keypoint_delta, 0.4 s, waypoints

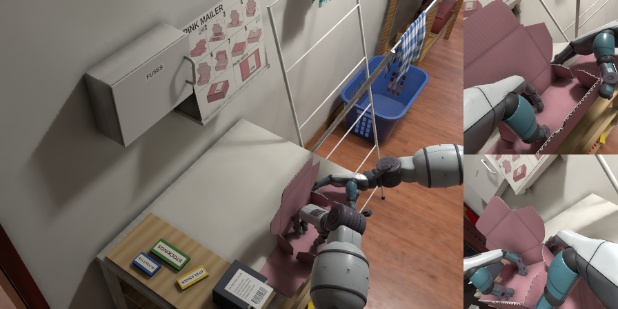R 322 1279 976, -54 33 -77, -82 0 58, 119, tips 21 -25 144, 29 139 148, 6 136 151. L 256 1290 872, -3 100 1, 60 2 -80, 41, tips 21 -27 154, 30 -89 155, 6 -88 155. Base. Camera 2094, 0 73 69, 100 0 0

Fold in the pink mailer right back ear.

R499501500501500499501499499t500500500i501494503m500500500 L502516498498500499493498506t504502500i500501500m500497500 B500500500
